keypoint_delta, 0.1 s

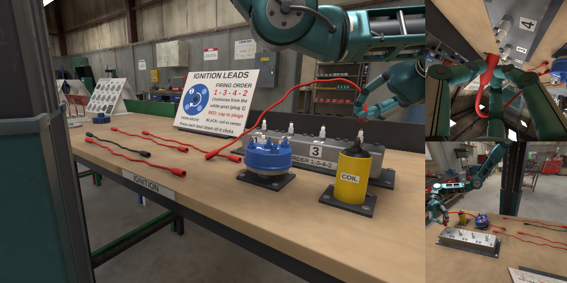R 367 69 554, -28 61 74, -93 1 -36, 7, tips 0 -23 150, 4 2 152, -6 4 154. Base. Camera 234, 0 25 97, 100 0 0

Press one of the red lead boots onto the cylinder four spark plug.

R500500500516500506483500493t500518492i473484477m531482474
